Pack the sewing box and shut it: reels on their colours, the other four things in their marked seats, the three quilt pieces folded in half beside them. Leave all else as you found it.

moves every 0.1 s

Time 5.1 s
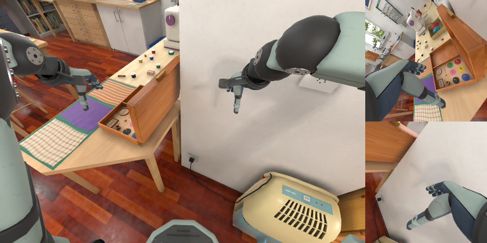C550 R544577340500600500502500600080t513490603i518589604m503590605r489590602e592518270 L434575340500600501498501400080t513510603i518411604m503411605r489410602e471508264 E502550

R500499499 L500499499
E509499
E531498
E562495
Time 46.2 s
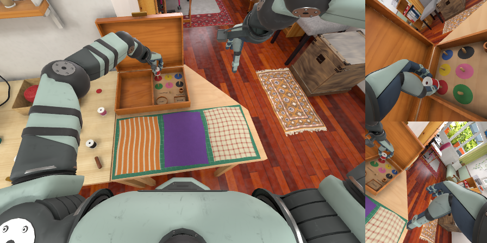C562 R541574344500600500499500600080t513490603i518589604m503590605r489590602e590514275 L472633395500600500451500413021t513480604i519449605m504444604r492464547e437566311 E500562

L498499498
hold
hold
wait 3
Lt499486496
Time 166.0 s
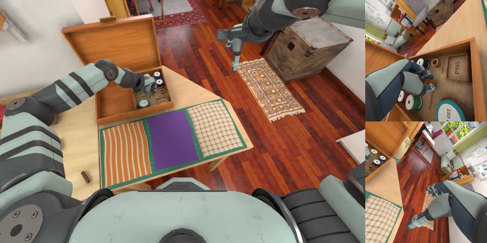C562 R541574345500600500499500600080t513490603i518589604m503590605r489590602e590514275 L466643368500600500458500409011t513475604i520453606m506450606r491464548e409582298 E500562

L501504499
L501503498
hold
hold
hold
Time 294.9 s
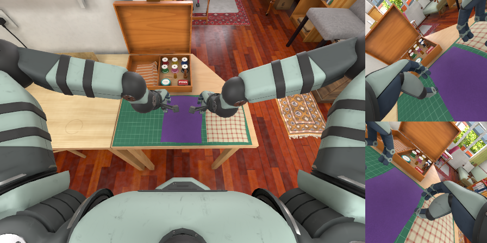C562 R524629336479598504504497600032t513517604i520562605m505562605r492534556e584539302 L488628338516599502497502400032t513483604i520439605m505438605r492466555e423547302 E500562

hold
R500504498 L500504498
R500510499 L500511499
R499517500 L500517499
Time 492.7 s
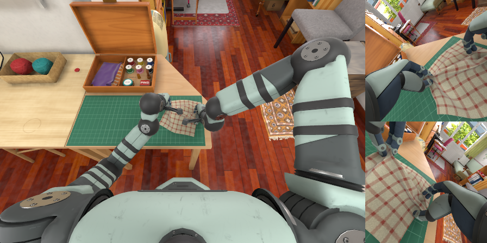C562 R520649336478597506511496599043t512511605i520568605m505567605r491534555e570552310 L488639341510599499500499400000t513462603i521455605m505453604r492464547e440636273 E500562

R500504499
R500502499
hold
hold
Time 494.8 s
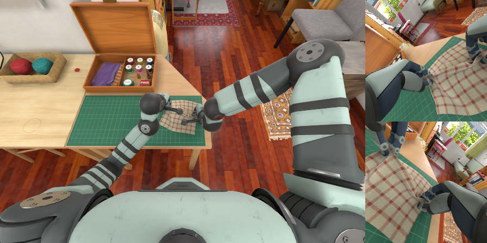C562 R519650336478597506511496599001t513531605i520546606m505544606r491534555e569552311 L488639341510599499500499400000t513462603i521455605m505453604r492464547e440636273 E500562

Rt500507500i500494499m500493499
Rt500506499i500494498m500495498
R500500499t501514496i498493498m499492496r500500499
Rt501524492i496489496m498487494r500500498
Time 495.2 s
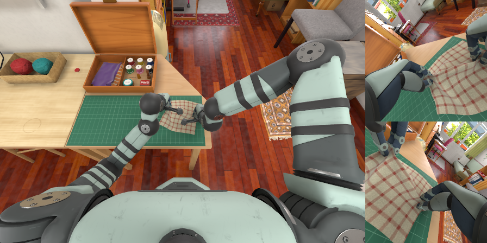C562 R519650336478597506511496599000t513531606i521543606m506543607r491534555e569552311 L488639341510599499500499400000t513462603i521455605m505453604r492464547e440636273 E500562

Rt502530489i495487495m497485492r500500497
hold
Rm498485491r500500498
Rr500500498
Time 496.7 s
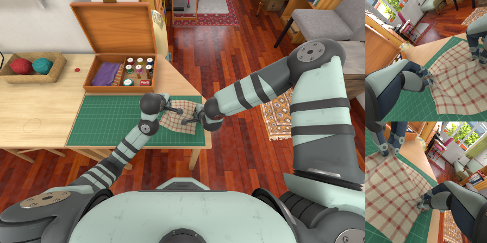C562 R519650336478597506511496599000t513532606i522540605m507543608r491536547e569552311 L488639341510599499500499400000t513462603i521455605m504453604r492464547e440636273 E500562

hold
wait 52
R501492501500498500500e511496497 L500497499
R502483502500497501500 L499495499500500499500t502486494i497510496
R502477503500497501500t502528490i494490496 L499492498t502487494
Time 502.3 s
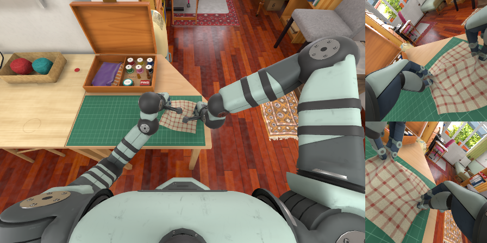C562 R520645337477597505509497600000t513532606i522540605m507543608r491536547e573550309 L487637341511599499499499400000t513462603i521455605m505453604r492464547e440635273 E500562

R501475503499497500500m497485492 L498489497m500505498
R499473503499497500500t502527490m497486492 L497484498501500499500
R499471504500497500500 L497481499t502488495
R498469503500497500500 L497477499500499499500
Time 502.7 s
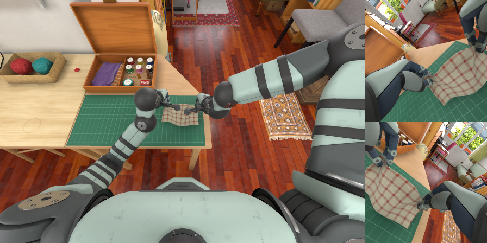C562 R520634339477597503504497600000t512532606i515542605m506542608r491536547e577541305 L486631341512599500500500400000t513462603i522455605m505453604r492464547e440634275 E500562

R497468503500497501500 L496475499
R497470502500497501500 L495474498500500499500
R496472501499497500500 L496476498
R496474500499497500500e507489491 L496477499500500499500
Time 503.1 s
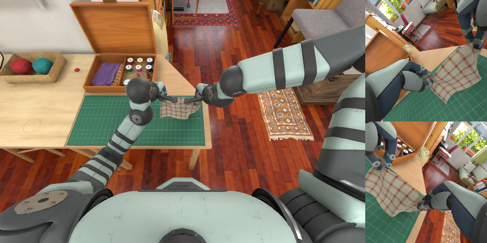C562 R518621340476597501500498600000t512532606i515542605m506542608r491536547e580533300 L485620340513599500500500400000t513462603i522455605m505453604r492464547e440630281 E500562

R496476500500497500500t503527490 L495479499e506494509
R497485500 L497487499e505497505
R498494500500499500500 L499495499e503500502
hold
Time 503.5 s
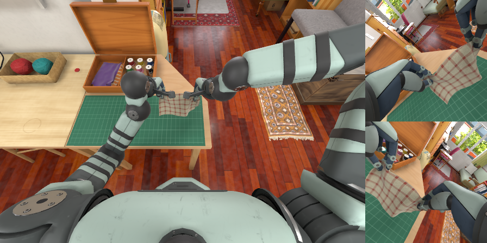C562 R517616340476597501497499600000t512531606i515542605m506542608r491536547e582530298 L484615340514599500500500400000t513462603i522455605m505453604r492464547e442629284 E500562

R500500499
hold
hold
hold
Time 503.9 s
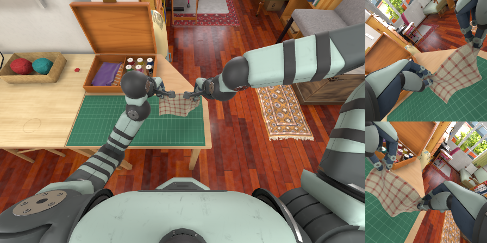C562 R517616340476597501497499600000t512531606i515542605m506542608r491536547e582531297 L484615340514599500500500400000t513462603i522455605m505453604r492464547e442629284 E500562

hold
hold
hold
hold
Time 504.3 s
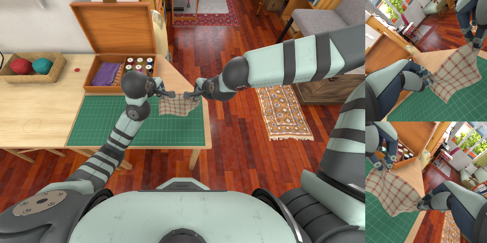C562 R517616340476597501497499600000t512531606i515542605m506542608r491536547e582531297 L484615340514599500500500400000t513462603i522455605m505453604r492464547e442629284 E500562

hold
hold
hold
hold
hold
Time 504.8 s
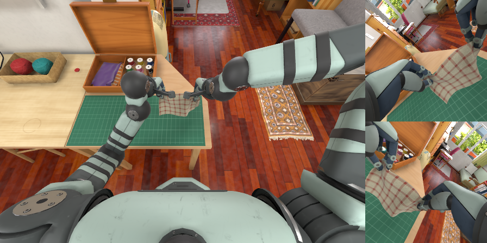C562 R517616340476597501497499600000t512531606i515542605m506542608r491536547e582531297 L484615340514599500500500400000t513462603i522455605m505453604r492464547e442629284 E500562

R498502502500495501500 L498503495504495500500
R497506504500489502500 L497507491507489500500e468495496
R498510504500487502500 L498509487508487500500e458488499
R499513501501487502500 L500510484508488500500e461483502
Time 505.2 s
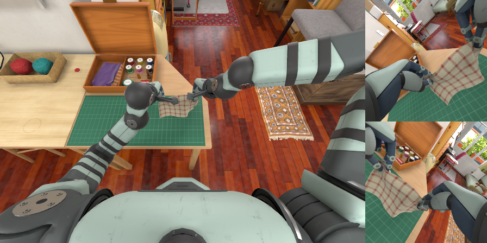C562 R516619341475597497485499599000t512531606i515542605m506542608r491536547e587535298 L483618338513599510513508401000t513462603i522455605m505453604r492464547e431626283 E500562

R500517496501487501500 L503511479507488501500e468481505
R501521494500488500500 L505511479506488501500m500504498
R498523502500492500500 L501511493504492500500
R494522513 L497511510
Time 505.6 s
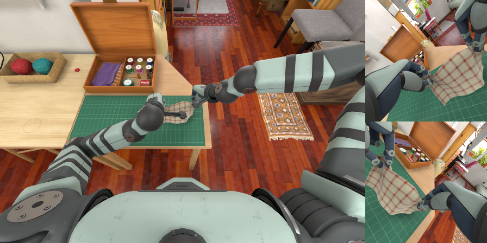C562 R516628341475597494469498595000t512531606i515542605m506542608r491536547e591543301 L484623332509597521528518406000t513462603i522455605m505453604r492464547e420619285 E500562

R492516519 L494510519499500499500
R493509520 L494509519498500499500
R496507517 L496514512497500499500
R499508514 L498520506496500499500
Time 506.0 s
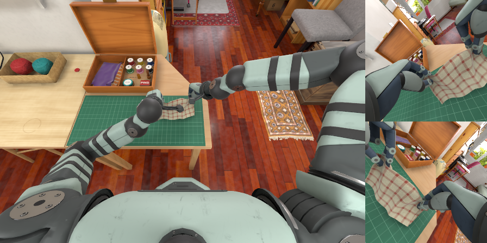C562 R513633349475597493468498595000t512531606i515542605m506542608r491536547e586547304 L482628339510598518528515405000t513462603i522455605m505453604r492464547e421622282 E500562

R498509514 L498525511496500498500
R496509515 L495527518496500498500
R494509516 L493527521497500499500
R493508515 L494525521498500500500
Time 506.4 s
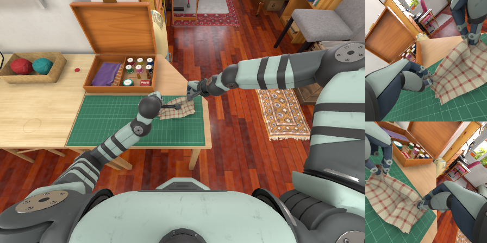C562 R511638356475597493468498595000t512531606i514542605m506542608r491536547e582551307 L480640346512599512528508404000t513462603i522455605m505453604r492464547e426629276 E500562

R495505511 L496518515
R497502506 L497511508499500500500
R498501503 L498506504
R498500502 L499504502
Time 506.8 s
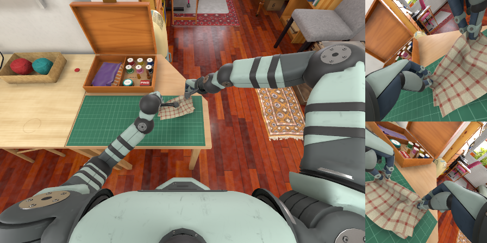C562 R510640360475597494468498595000t512531606i514543605m506542608r491536547e579553309 L478646351512599509528506404000t513462603i522455605m505453604r492464547e432633273 E500562

hold
hold
L500499499
hold
hold
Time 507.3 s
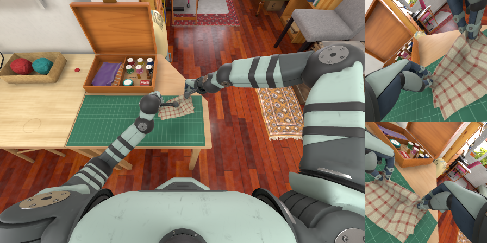C562 R509640360475597494468498595000t512531606i514542605m506542608r491536547e579553309 L478647351512599510528506404000t513462603i522455605m505453604r492464547e432633273 E500562

L502501501
L504503502
L505504502
L505504502
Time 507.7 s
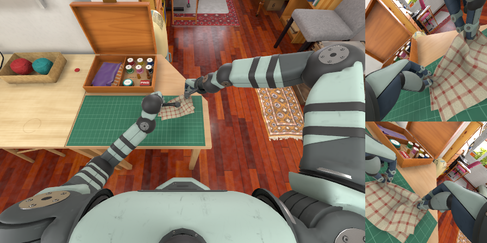C562 R509640360475597494468498595000t512531606i514542605m506542608r491536547e579553309 L480648352512599510528506404000t513462603i522455605m505453604r492464547e433633273 E500562

L503502501
hold
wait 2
L500499500i496509497
L500499501500501500500t501496497i497503498m500500499r500500502
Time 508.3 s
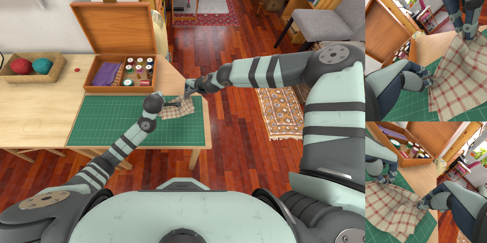C562 R509640360475597494468498595000t512531606i514542605m506542608r491536547e579553309 L480648353512599510528506404000t512462603i521455606m505453604r492464547e434633274 E500562

L501498503501502501500t500510501i499492500m501491501r500502505
L501498504502503502500t501520502i500485500m501486502r500502507
L501498504502503502500t501521502i500484500m501486502r500501505
L501499504502503502500t500514501m500492501r500500504
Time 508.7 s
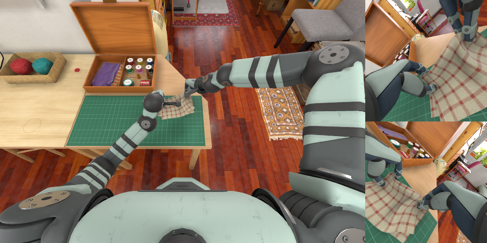C562 R509640360475597494468498595000t512531606i514542605m506542608r491536547e579553309 L480648355510599511524508403028t513480605i520440605m505439606r492466554e435634274 E500562

L501499504502503502500t500505500i500496500m500497500
L501498504502503502500
L501499503501503502500
L501499502501502502500
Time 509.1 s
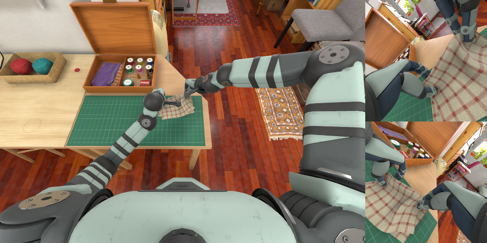C562 R509640360475597494468498595000t512531606i514542605m506542608r491536547e579553309 L481648357508599513519511402032t513483604i520438605m505438605r492466555e436634274 E500562

hold
L500499500
hold
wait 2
L501500499497501499500
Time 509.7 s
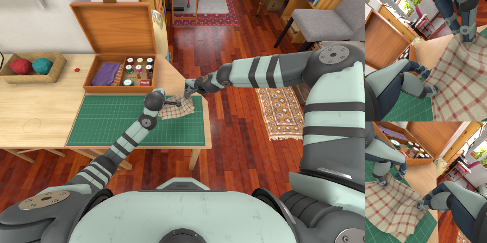C562 R509640360475597494468498595000t512531606i514542605m506542608r491536547e579553309 L481648357507599513519512402032t513483604i520438605m505438605r492466555e436634274 E500562

L503501499494501499500
L503502498493501499500
L502502499494500499500
hold
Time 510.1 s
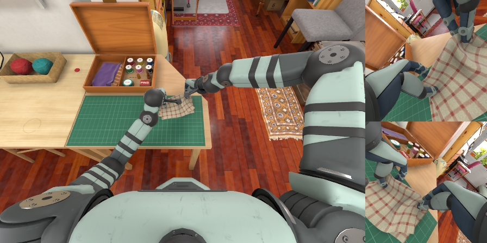C562 R509640360475597494468498595000t512531606i514542605m506542608r491536547e579553309 L482649357509599505518503402032t513483604i520438605m505438605r492466555e442635274 E500562

L501499499
L500499499500500500500
hold
hold
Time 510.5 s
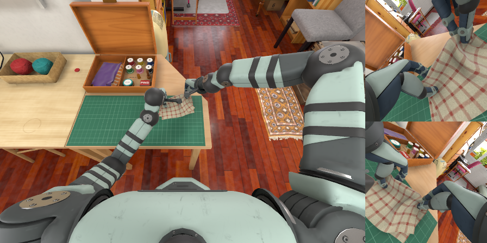C562 R509640360475597494468498595000t512531606i514542605m506542608r491536547e579553309 L482649357509600503518501402032t513483604i520438605m505438605r492466555e443635274 E500562

Lt500497500i500502500m500502500
Lt500494500i500506500m500505500
L500499498m500505500
Lt500495500i500506500m500506500
Lt500496500i500506500m500506500
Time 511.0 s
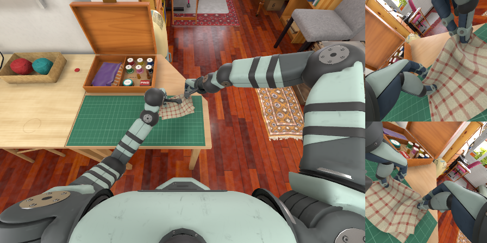C562 R509640360475597494468498595000t512531606i514542605m506542608r491536547e579553309 L482649357509600503518501402020t513477604i520444606m505443606r492466555e443635274 E500562

Lt499496500i500506500m500506500
Lt499496500i500506500m500506500
Lt500496500i500506500m500506500
Lt500496500i500506500m500506500
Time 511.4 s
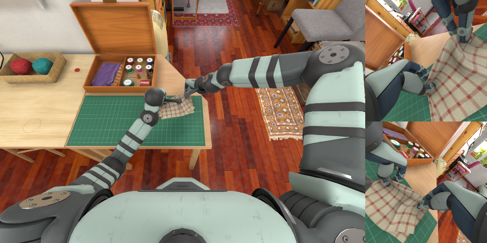C562 R509640360475597494468498595000t512531606i514542605m506542608r491536547e579553309 L482649357509600503518501402009t512472605i520452606m505451606r492466555e443635274 E500562

Lt500495500i500507500m500506500
Lt500495500i500507499m500506500
Lt500495500i500507498m500506499
Lt500494499m500506499
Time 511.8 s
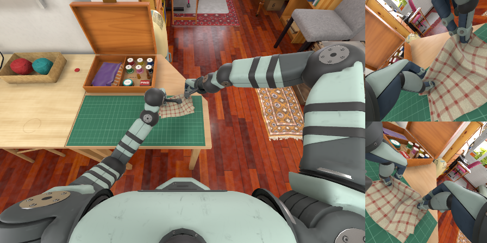C562 R509640360475597494468498595000t512531606i514542605m506542608r491536547e579553309 L482649357509600503518501402000t513469605i521458606m505457606r492466555e443635274 E500562

Lt500493500m500505499
Lt500492498i498503499m499505498
Lt501483494i496507497m498509495r500500498
Lt502476489i495511495m498514492
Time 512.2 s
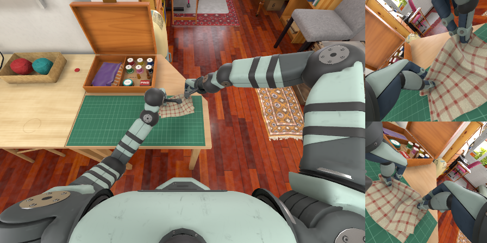C562 R509640360475597494468498595000t512531606i514542605m506542608r491536547e579553309 L482649357509600503518501402000t512468606i521459605m505458607r492466555e443635274 E500562

Lt503474489i495512495r500500497
hold
Li494510495r500500498
Lr500500498
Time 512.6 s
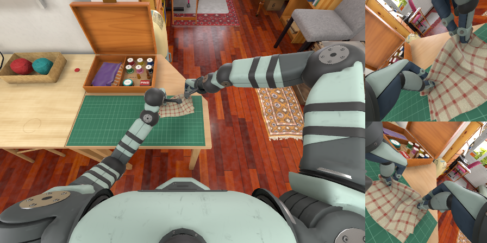C562 R509640360475597494468498595000t512531606i514542605m506542608r491536547e579553309 L482649357509600503518501402000t512468606i522461604m504459607r492466552e443635274 E500562

Lr500500498
L499500498r500500498
Lr500500498
Lr500499498
L500499499r500499498
hold
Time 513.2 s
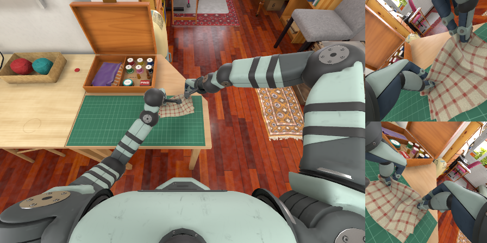C562 R509640360475597494468498595000t512531606i514542605m506542608r491536547e579553309 L482649356509600503518501402000t512468606i521462604m504459607r492465548e443635274 E500562

Lr500499499
hold
Lr500499499
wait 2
R501498499500499501500 L500496498501499499500t503475490
R501496499500497501500 L499493498502498499500t503476490i495508496
